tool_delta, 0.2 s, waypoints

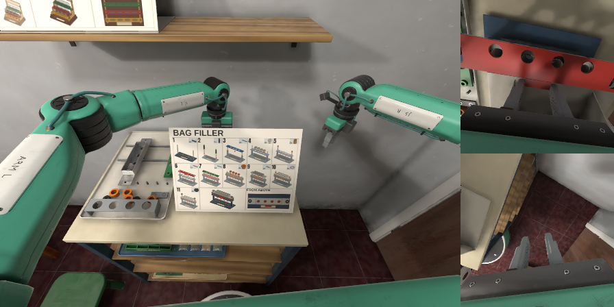R 369 469 511, 0 100 1, 80 0 60, 27. L -49 499 552, -1 100 -6, 100 0 -3, 43. Base. Camera 627, 0 72 69, 100 0 0

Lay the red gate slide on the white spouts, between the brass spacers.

R500500500 L501500506500500500490 B500500500
